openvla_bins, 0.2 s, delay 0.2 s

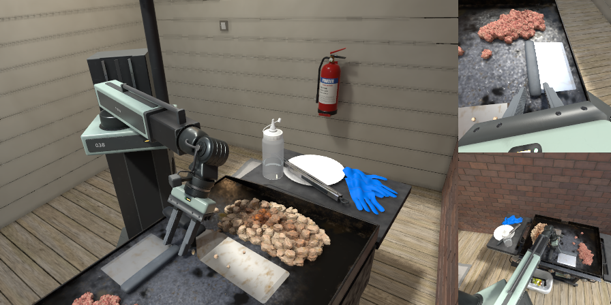R -135 234 803, -36 92 12, -81 -37 46, 43. Camera 598, -6 -88 -47

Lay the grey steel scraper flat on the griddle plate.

132 112 123 106 118 141 99
